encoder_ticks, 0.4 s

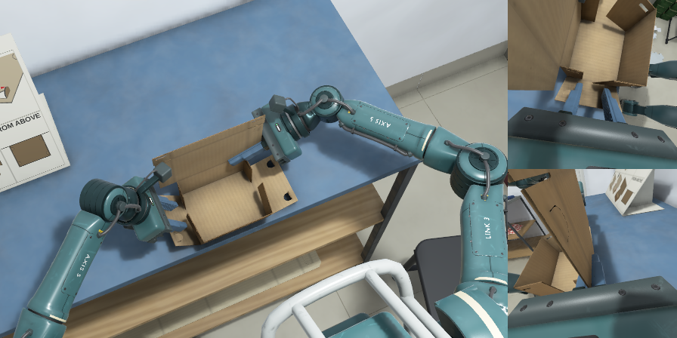R joints 81 36 -90 72 -27 52 -88, 562 -38 77, 1 93 -37, 100 2 8, 1. L joints 75 42 -71 91 -80 76 -42, 505 110 49, 0 -51 -86, -100 -2 1, 36. Torso joints 265. Base. Camera 2 177 1262, 40 -18 -90, -40 -92 1
2966,2453,1021,2869,1736,2642,1052,1,2901,2521,1243,3088,1136,2916,1565,36,265,0,0,2048

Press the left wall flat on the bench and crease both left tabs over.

2966,2453,1021,2869,1736,2641,1051,0,2913,2494,1194,3082,1069,2944,1597,57,265,0,0,2048
